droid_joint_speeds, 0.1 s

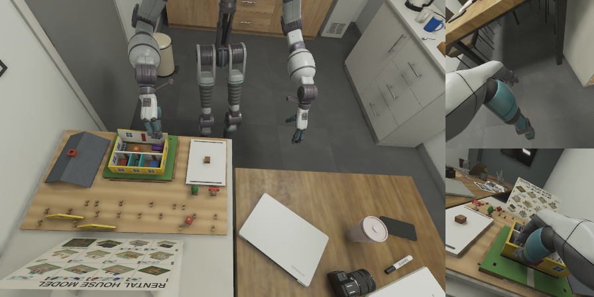R joints -31 20 18 134 17 -41 23, 375 -375 855, 34 8 -94, 92 -24 31, 0, tips 21 48 153, 34 67 155, 9 68 154. L joints -25 28 6 109 29 -46 7, 304 390 620, -14 -9 -99, -99 -3 15, 119, tips 22 14 152, 30 -130 154, 6 -130 154. Torso joints 555. Base. Camera 964 -267 1661, -49 17 -85, 20 98 8

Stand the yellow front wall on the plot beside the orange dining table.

[0.04, -0.05, -0.02, -0.04, -0.04, 0.00, 0.01, 1.00, 0.000, 0.000, 0.000, 0.000, 0.000, 0.000, 0.000, 0.000, 0.000, 0.00, 0.00, 0.00, 0.00, 0.01, 0.01, 0.00, 0.00, 0.000, 0.000, 0.000, 0.000, 0.000, 0.000, 0.000, 0.000, 0.000, 0.000, 0.000, 0.000, 0.00]
